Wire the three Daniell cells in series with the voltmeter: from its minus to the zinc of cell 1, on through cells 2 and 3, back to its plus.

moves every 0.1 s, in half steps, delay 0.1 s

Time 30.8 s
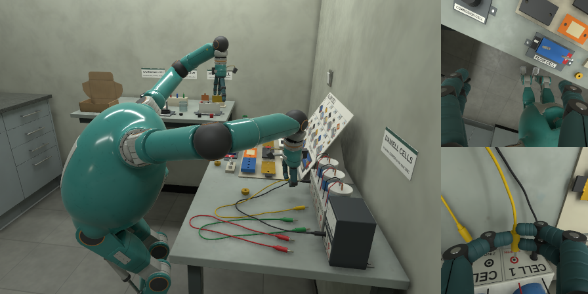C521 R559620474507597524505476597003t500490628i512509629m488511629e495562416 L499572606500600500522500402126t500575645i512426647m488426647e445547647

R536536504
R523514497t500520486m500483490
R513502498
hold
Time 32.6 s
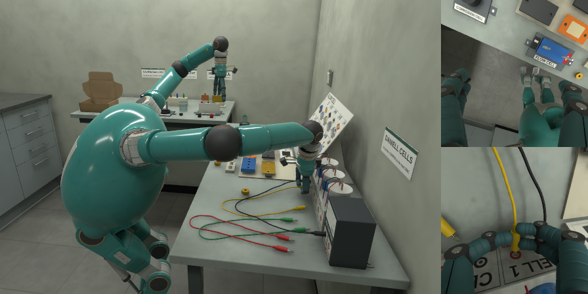C521 R570625473506596526509473596003t500490629i512509630m488511630e501565422 L499572606500600500522500402126t500575645i512426647m488426647e445547647

R512500496
R512500496
R514500497500502500500
R518498495
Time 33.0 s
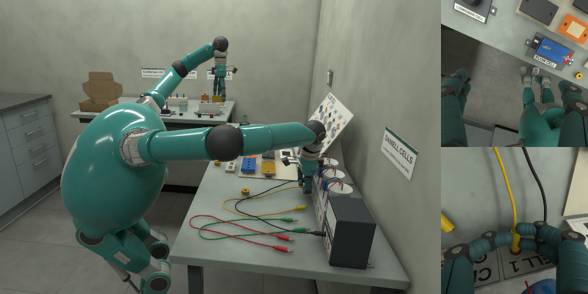C521 R571625473506596526509473596003t500490629i512509630m488511630e502565423 L498572606500600500522500402126t500575645i512426647m488426647e445547647

R518498495
R520498494
R523498493
R527498491
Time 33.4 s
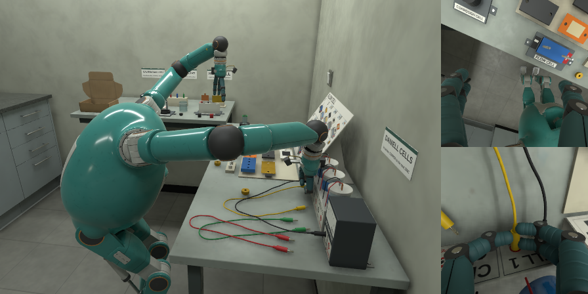C521 R572625473504596526509474596003t500490629i512509630m488511630e503565424 L498571606500600500522500402126t500575645i512426647m488426647e445547647

R531496491
R535496489
R504502498501502497500
R504502498501502497500
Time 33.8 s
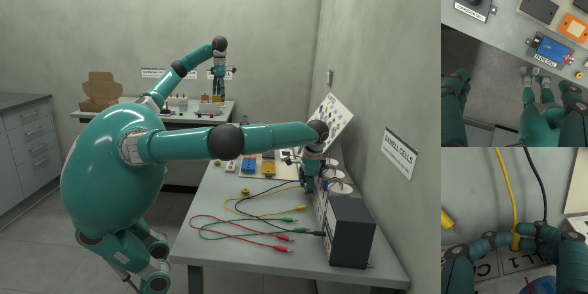C521 R572625473504596526509474596003t500490629i512509630m488511630e502565424 L498571607500600500522500402126t500575645i512426647m488426647e445547647

hold
hold
R508502498
hold
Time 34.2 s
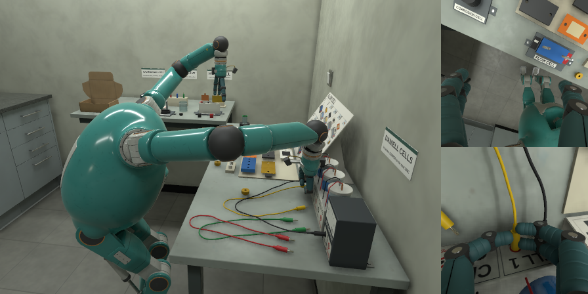C521 R572625473505596526509473596003t500490629i512509630m488511630e503565424 L498572607500600500522500402126t500575645i512426647m488426647e445547647

R505500497t500518486i500485490m500483490
R505498497499502498500t500508493i500494495m500493495
Rt500495499i500505499m500503499
R505498497t500490500i500509500m500507500
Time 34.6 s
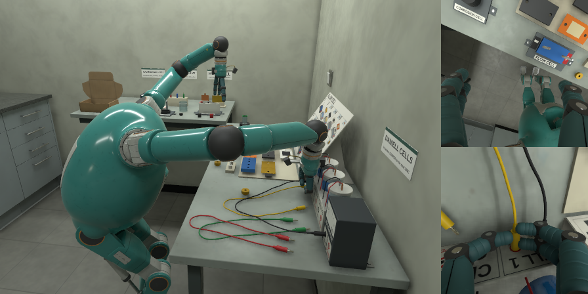C521 R572625473505596526510474596005t500489628i512510630m488512630e502565423 L499572606500600500522500402126t500575645i512426647m488426647e445547647

R505496497t500489501i500510501m500508500
Ri500509502m500507501
R501492502t500498501i500505502m500503501
R496482502i500501500
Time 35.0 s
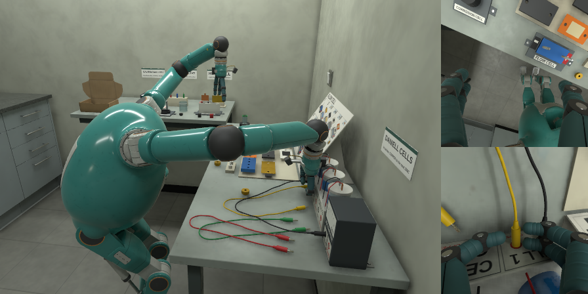C521 R573624473506596526510474596023t500479629i512520631m488519630e502565424 L499572606500600500522500402126t500575645i512426647m488426647e445547647

R489474483496492500500i500499500
R477470451484480499500
R471476430472468498500m500499500
R470494419464460496500i500499500
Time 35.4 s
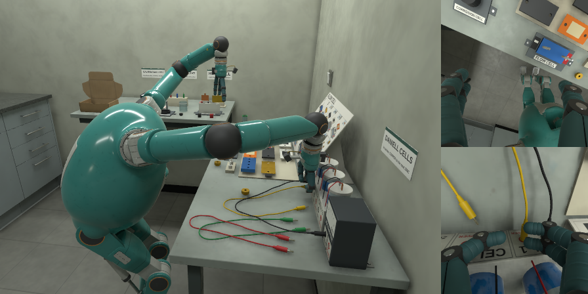C521 R568618463504599516496485599022t500480630i512519631m488519631e499562421 L499572606500600500522500402126t500575645i512426647m488426647e445547647

R476504431469464496500
R486506455481480498500
R493504477
hold
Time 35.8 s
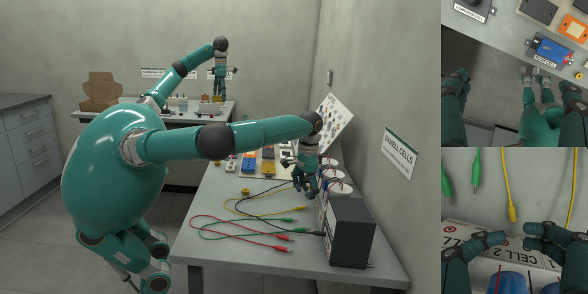C521 R565619452505600501478500598021t500480630i512519631m488519631e496562417 L499572606500600500522500402126t500575645i512426647m488426647e445547647

R499500498
hold
hold
R492514497500496500500
R485530497500494500500
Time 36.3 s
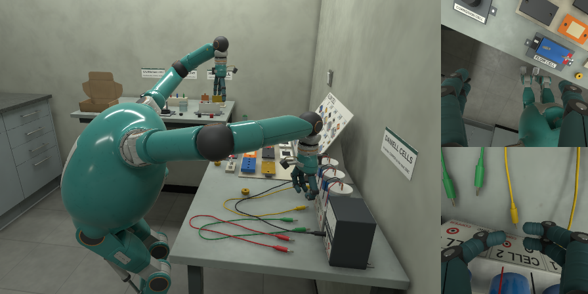C521 R564620452505600501477500597021t500480630i512519631m488519631e495562416 L499572606500600500522500402126t500575645i512426647m488426647e445547647

R484554495500490500500
R487566496500486500500
R492554497
R498530501
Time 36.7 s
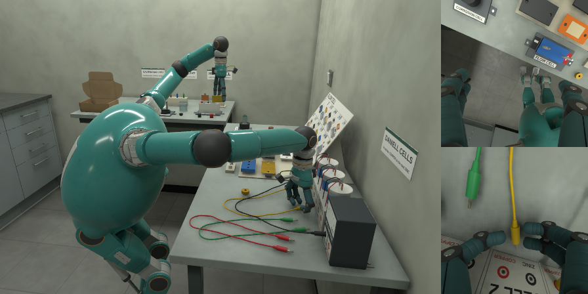C521 R561632451504600501470500596021t500480630i512519631m488519631e494566413 L499572606500600500522500402126t500575645i512426647m488426647e445547647

R499514503
hold
R499508498
Ri500502502m500501500
Rt500503500i500497501m500496500
Rt500504500m500495500
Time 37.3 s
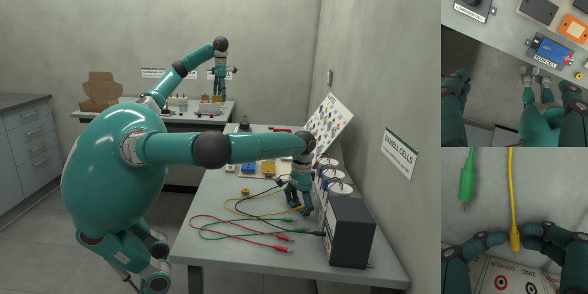C521 R561633451505600501470500596019t500481629i512517629m488518630e494566413 L499572607500600500522500402126t500575645i512426647m488426647e445547647

Ri500496501
Rt500503500i500497501m500495500
Rt500503501i500497502m500495501
Ri500497502
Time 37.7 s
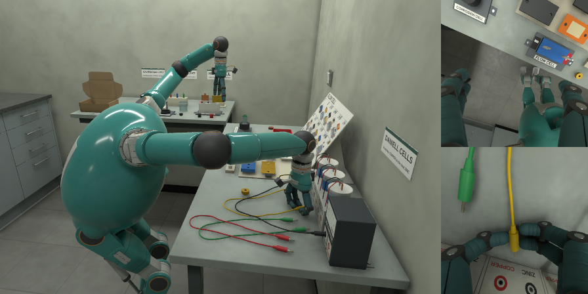C521 R561633451505600501470500596010t500485629i512513629m488512630e494566413 L499572607500600500522500402126t500575645i512426647m488426647e445547647

Rt500498501i500497501m500501500
Ri500496501
Ri500496501
Ri500499501
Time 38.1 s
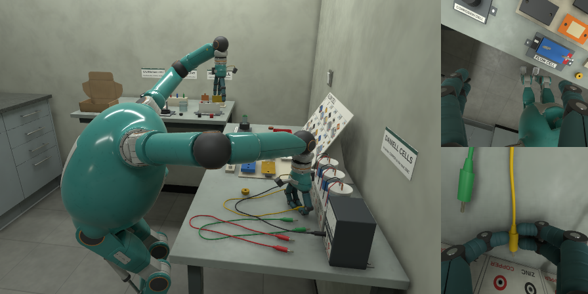C521 R561633451505600502470500595009t500485629i512509629m488512630e494566413 L499572607500600500522500402126t500575645i512426647m488426647e445547647

Rt500508496i500497498m500493497
Rt500516491i500491495m500487493
R501506497t500521486i500486491m500483489
R499496498i500485492m500483490e499490503
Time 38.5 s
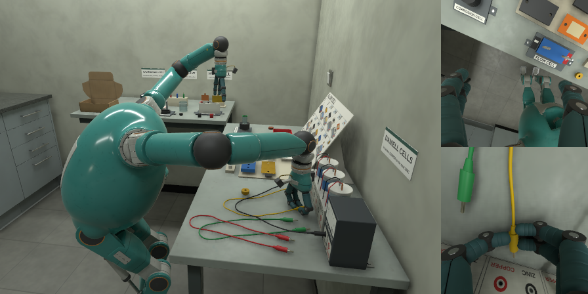C521 R561633451505600501470500596004t500488627i512509628m488510629e494566413 L499572606500600500522500402126t500575645i512426647m488426647e445547647

R500484500502502499500t500518488
R497460508510512502500
R493446517518526504500t500519486i500485491m500482490
R489456535526538502500t500520486i500484491
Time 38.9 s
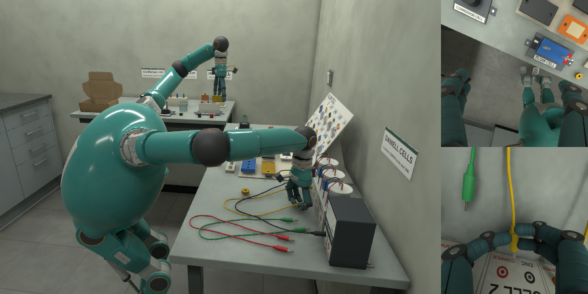C521 R560626453504600508480493598003t500489628i512508629m488510630e492564413 L499572606500600500522500402126t500575645i512426647m488426647e445547647

R486480548532544502500
R502498544528536502500
R522510529518524500500
R526510516t500520484i500483489m500481488
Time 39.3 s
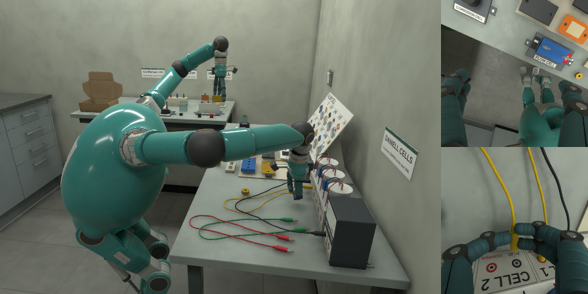C521 R561624462507596525506474596003t500489629i512508630m488510630e491564412 L499572606500600500522500402126t500575645i512426647m488426647e445547647

R521504503
R511500499
hold
hold
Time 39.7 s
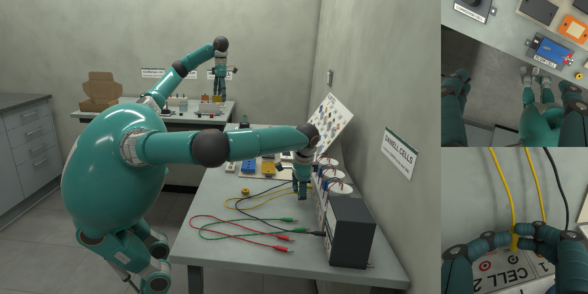C521 R564624462508596526507474596003t500489629i512508630m488510630e493565413 L499572606500600500522500402126t500575645i512426647m488426647e445547647

hold
R504502498501502502500
R506502499502504504500
R508502498500504504500
R508502498
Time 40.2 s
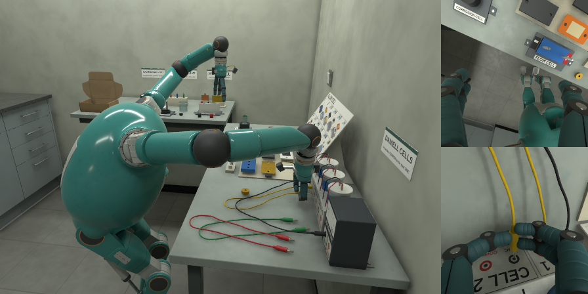C521 R565625462506596526510473596003t500489629i512508630m488510630e494565414 L499572606500600500522500402126t500575645i512426647m488426647e445547647

R509504500501502502500
R509506500
R509504500
R511500499
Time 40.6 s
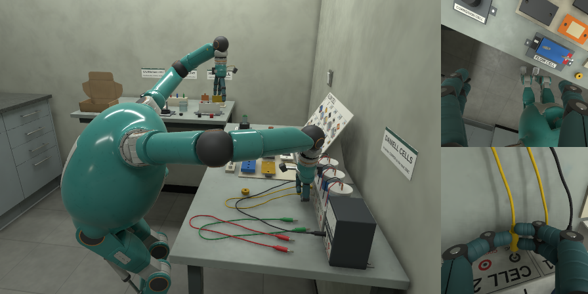C521 R567625462505596527511473596003t500489629i512507630m488510630e495565415 L499572606500600500522500402126t500575645i512426647m488426647e445547647

R513500498
R513500498
R513500495
R513500498
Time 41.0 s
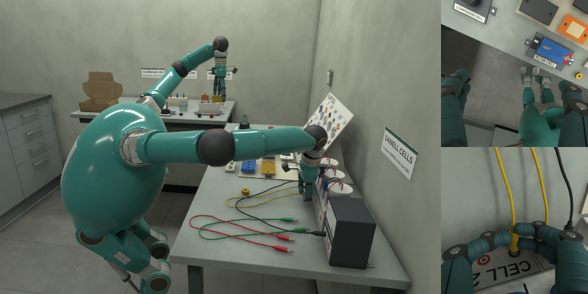C521 R569625462505596527510473596003t500489629i512507630m488510630e497566417 L499572606500600500522500402126t500575645i512426647m488426647e445547647

R514500497
R516500496
R518498495
R518498495
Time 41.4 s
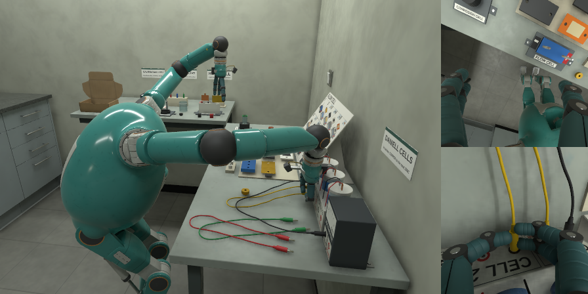C521 R570625462505596527510473596003t500489629i512507630m488510630e498566418 L498572606500600500522500402126t500575645i512426647m488426647e445547647

R521498496
R524498494
R529498494
R532498493
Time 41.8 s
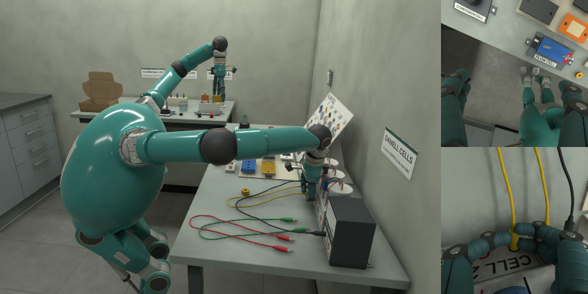C521 R570625462504596526510473596003t500489629i512507630m488509630e499566419 L498571607500600500522500402126t500575645i512426647m488426647e445547647

R506504499500500500500
R504504500499502498500
R506504499500500500500
hold
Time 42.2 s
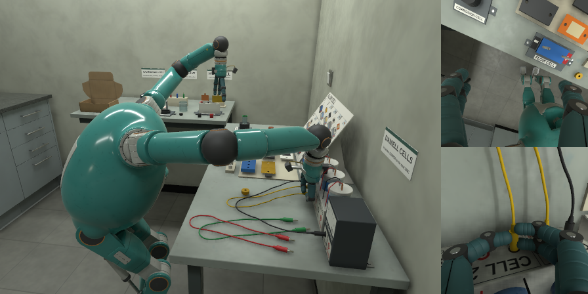C521 R570625462504596526510473596003t500489629i512507630m488509630e498566418 L499572606500600500522500402126t500575645i512426647m488426647e445547647

hold
hold
R506500499499502498500
R506498499t500515489i500488493m500486492
Rt500503497i500500498m500498497
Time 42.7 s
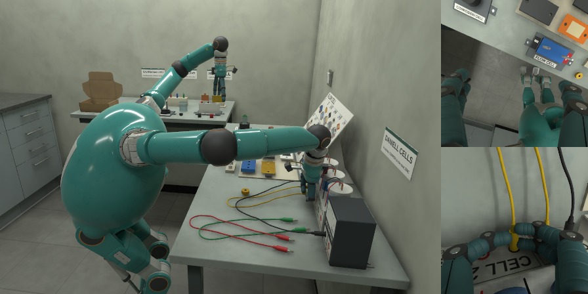C521 R570625462505596526511474596003t500489629i512507630m488509630e498566418 L499572606500600500522500402126t500575645i512426647m488426647e445547647

R506496499t500493501i500510500m500508500
R506496499t500491502i500511501m500509500
R506494499t500491501i500512501m500510500
R500488500t500495500i500507501m500505501
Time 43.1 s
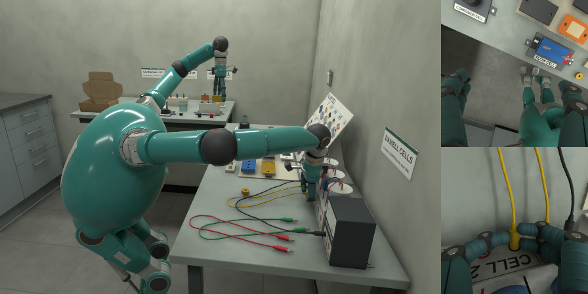C521 R571624461506596526511474596016t500482630i512515630m488516630e498566418 L499572606500600500522500402126t500575645i512426647m488426647e445547647

R495480498t500499499i500502500
R478470475496500500500i500499500m500502500
R459468451489500501500t500501500m500500501
R447480431480502501500m500499500
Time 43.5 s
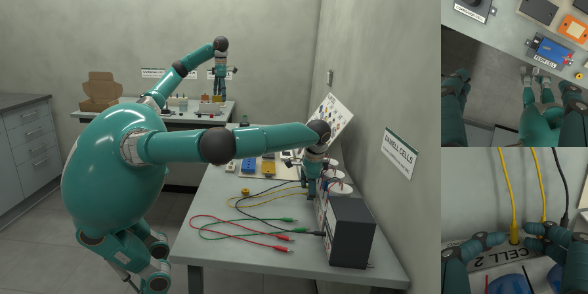C521 R568619458506597523511476596023t500480629i512519630m488520631e494564414 L499572607500600500522500402126t500575645i512426647m488426647e445547647

R443498419471504501500
R445506418472504503500
R449506427477502503500
R465504448485502501500
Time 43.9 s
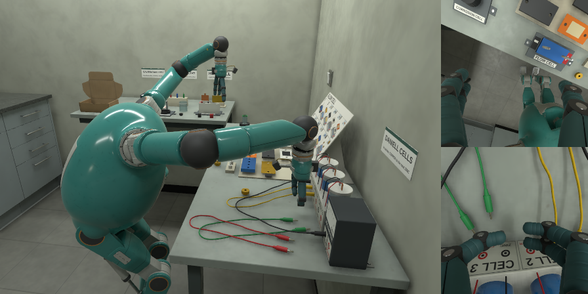C521 R556618440505600505513495599021t500480629i512519630m488519631e483563406 L499572606500600500522500402126t500575645i512426647m488426647e445547647

R481502472
R495500489498500501500
R499500498
hold
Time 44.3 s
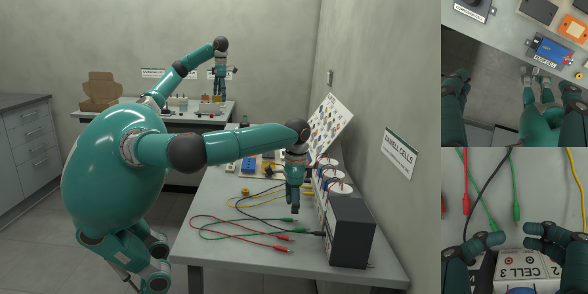C521 R552619434505600500514500599021t500480629i512519630m488519631e480564404 L499572606500600500522500402126t500575645i512426647m488426647e445547647

hold
R491514505
R482530509
R480552510500498500500
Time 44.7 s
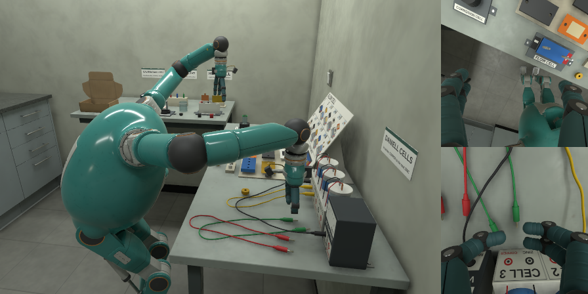C521 R551621435505600500514500599021t500480629i512519630m488519631e479564403 L499572606500600500522500402126t500575645i512426647m488426647e445547647

R482568509
R489556505500498500500
R496532502
R498514501
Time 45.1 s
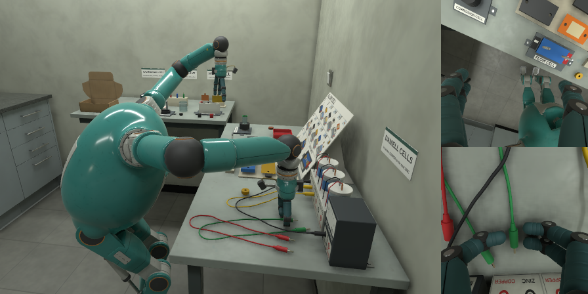C521 R548633436505600499512500599021t500480629i512518630m488519631e479566402 L499572606500600500522500402126t500575645i512426647m488426647e445547647

hold
Ri500501502
hold
Rt500503501i500498502m500496500
Rt500504501i500497501m500495500
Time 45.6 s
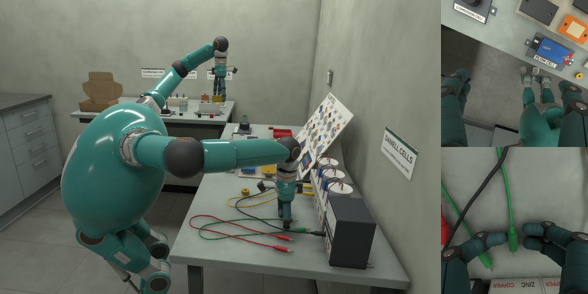C521 R548633436506600500513500599019t500481629i512517629m488518630e479566402 L499572607500600500522500402126t500575645i512426647m488426647e445547647

R499508498i500496501
Rt500503501m500495500
Rt500503501i500497501m500495500
Ri500497502
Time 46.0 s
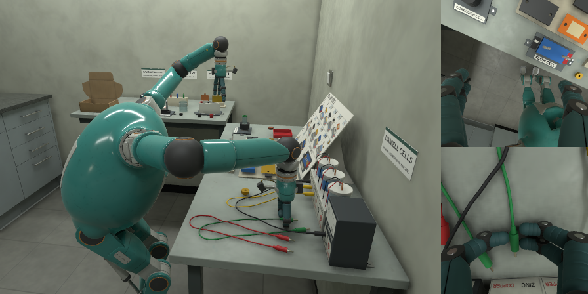C521 R547633436506600500513500599010t500485629i512513629m488512630e479566402 L499572606500600500522500402126t500575645i512426647m488426647e445547647

Rt500498501i500497501m500501500
Ri500496501
Ri500496501
hold
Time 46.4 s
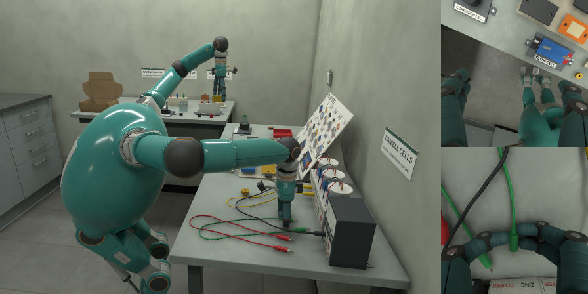C521 R548633437506600500512500599009t500485628i512510629m488512630e479566402 L499572607500600500522500402126t500575645i512426647m488426647e445547647

Rt500503499i500499500m500497499
Rt500512494i500494497m500491495
Rt500518488i500488493m500485491
Rt500519487i500486492m500484490
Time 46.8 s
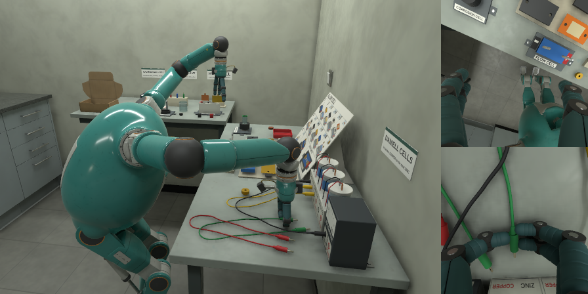C521 R548633437505600500512500599004t500488627i512508628m488511629e479566402 L499572606500600500522500402126t500575645i512426647m488426647e445547647

R499504498t500518488i500485492m500484491
R499496498
R501484502501500502500t500518488m500483491
R507458514509498500500t500519487i500484491
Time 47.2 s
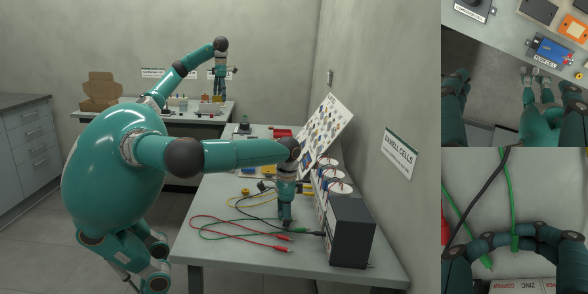C521 R547632437505600500513499599003t500489627i512508629m488510630e479566402 L499572606500600500522500402126t500575645i512426647m488426647e445547647

R515442530519496497500
R524458551527496495500m500482489
R535482565531494495500e519490515
R547502557525494496500e534494523
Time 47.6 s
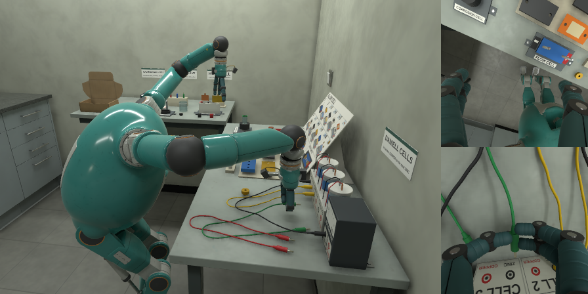C521 R552623447507598519509481598003t500489628i512508629m488510630e481564404 L499572606500600500522500402126t500575645i512426647m488426647e445547647

R554508535516498496500
R541510515
R526504502
R513500498500500500500
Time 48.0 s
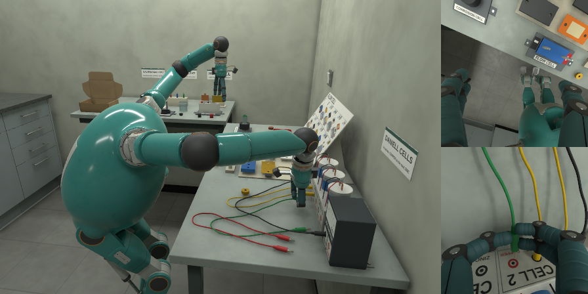C521 R562625452508596526508474596003t500489628i512508629m488510630e488565409 L499572606500600500522500402126t500575645i512426647m488426647e445546647

R504500500
hold
hold
hold
hold
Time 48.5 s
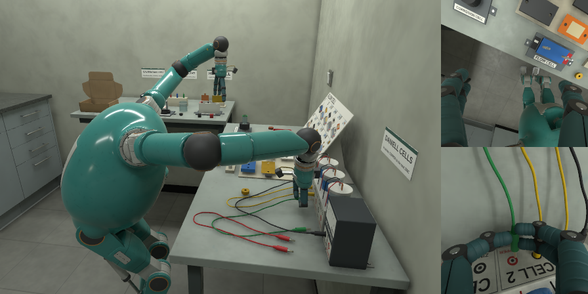C521 R562625452508596526507474596003t500489628i512508629m488510630e488565409 L499572606500600500522500402126t500575645i512426647m488426647e445546647

R503500496501502502500
R504500495502504504500
R505502497502506504500
R508502498499506503500
R508504498499504503500
